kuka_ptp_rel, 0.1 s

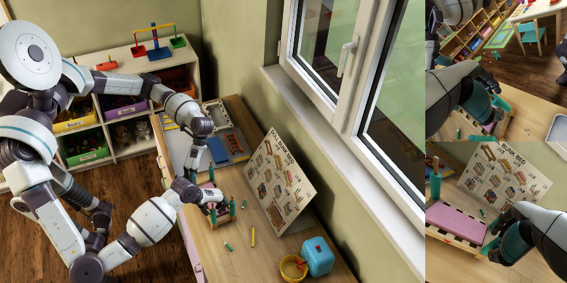R joints 56 38 -46 107 37 -70 24, 713 -122 137, 0 -1 -100, 91 41 0, 35, tips 21 31 153, 34 85 154, 9 86 155. L joints 68 40 -59 100 89 -74 -55, 608 74 134, -1 2 -100, 22 98 1, 36, tips 21 -30 153, 34 -85 155, 9 -86 154. Torso joints 496. Base. Camera 843 -1106 1564, -8 70 -71, 100 6 -5

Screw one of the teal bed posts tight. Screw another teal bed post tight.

R: PTP_REL {A1 1.86, A2 0.55, A3 -1.13, A4 -2.53, A5 8.50, A6 1.24, A7 -11.77}
R: GRIP(34.7)
L: PTP_REL {A1 -1.67, A2 1.31, A3 0.62, A4 3.21, A5 -6.33, A6 3.55, A7 11.05}
L: GRIP(35.8)
